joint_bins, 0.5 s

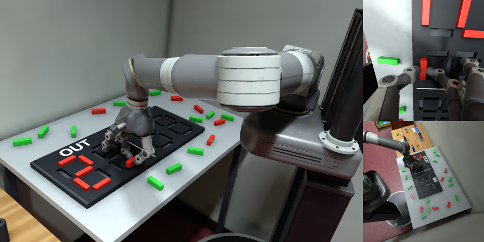R joints -79 77 -76 126 64 83 -50, 465 127 854, 2 -1 -100, 94 -34 2, 10, tips 0 -18 175, 30 94 176, 0 15 178, -30 101 174. Torso joints 795. Camera 154 883 1439, 20 -86 -48, -95 -28 11

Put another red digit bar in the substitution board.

129 131 132 127 133 126 127 0 128 128 128 128 128 128 128 128 128 128 128 128 128
